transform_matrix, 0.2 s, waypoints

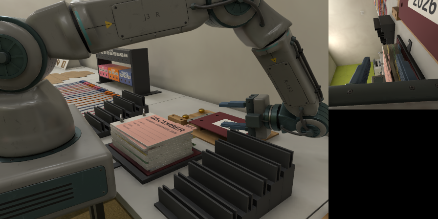R 551 40 108, -41 90 -12, 6 -11 -99, 50. Base. Camera 73 -509 364, 43 85 -31, 88 -47 -5
matrix: 0.909 0.064 -0.412 0.551 0.417 -0.105 0.903 0.040 0.015 -0.992 -0.123 0.108; gripper: 0.050
base: 0.000 0.000 0.000

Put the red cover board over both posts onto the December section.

matrix: 0.965 0.042 -0.258 0.577 0.262 -0.122 0.957 0.014 0.009 -0.992 -0.129 0.103; gripper: 0.057
